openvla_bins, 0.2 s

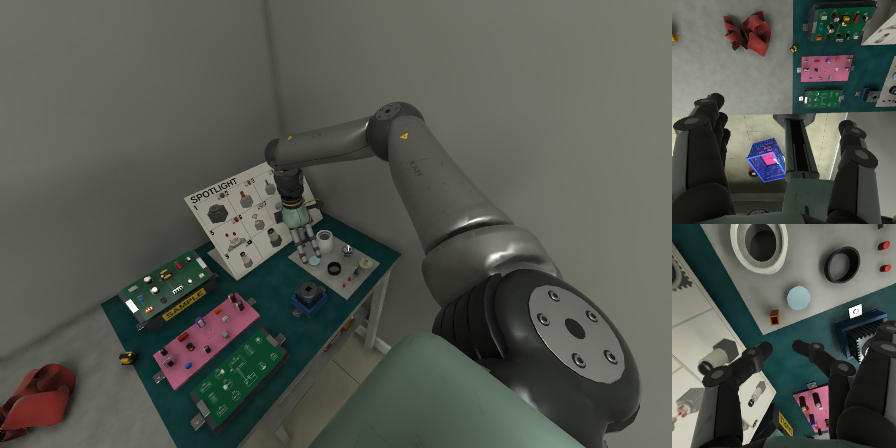R -124 54 807, 1 77 64, 53 54 -65, 22, tips 0 -22 144, 23 101 131, 0 17 146, -23 102 130. L -481 28 234, 0 76 65, 72 -45 53, 126, tips 0 76 145, 23 -74 147, 0 -74 147, -23 -74 147. Base. Head -44 41. Camera 678, 0 -76 -66

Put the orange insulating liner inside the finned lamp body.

128 134 146 128 121 123 52 128 128 128 128 129 127 128 128 128 128 128 128 128 128 128 128 128 128 255 128 128 128 128 128 128 128 128 128 128 128 128 128 128 128 128 128
